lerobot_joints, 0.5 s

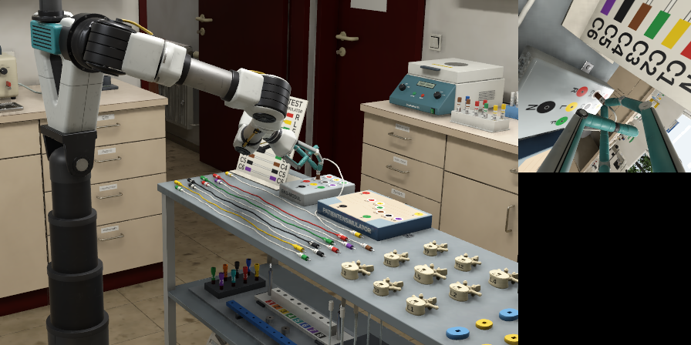R joints 71 26 -111 86 12 -58 99, 774 -76 74, 79 -4 -62, 62 6 78, 33, tips 0 53 154, 6 4 198, -7 4 199. Torso joints 484. Base. Camera -837 -1829 763, 60 75 -28, 79 -62 2
{"j1.pos": 71.1, "j2.pos": 26.2, "j3.pos": -110.5, "j4.pos": 85.8, "j5.pos": 11.6, "j6.pos": -58.1, "j7.pos": 98.7, "grip.pos": 19, "thumb_x.pos": 0.0, "thumb_y.pos": 53.2, "thumb_z.pos": 154.1, "index_x.pos": 6.0, "index_y.pos": 3.6, "index_z.pos": 197.7, "middle_x.pos": -7.4, "middle_y.pos": 3.6, "middle_z.pos": 198.8, "t1.pos": 484.1, "forward.pos": 0.0, "left.pos": 0.0, "turn_left.pos": 0.0}

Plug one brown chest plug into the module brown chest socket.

{"j1.pos": 71.2, "j2.pos": 26.2, "j3.pos": -110.4, "j4.pos": 86.0, "j5.pos": 11.6, "j6.pos": -58.3, "j7.pos": 98.6, "grip.pos": 23, "thumb_x.pos": 0.0, "thumb_y.pos": 53.1, "thumb_z.pos": 154.1, "index_x.pos": 12.3, "index_y.pos": 8.0, "index_z.pos": 197.3, "middle_x.pos": -13.3, "middle_y.pos": 7.1, "middle_z.pos": 198.3, "t1.pos": 484.3, "forward.pos": 0.2, "left.pos": 0.1, "turn_left.pos": 0.0}
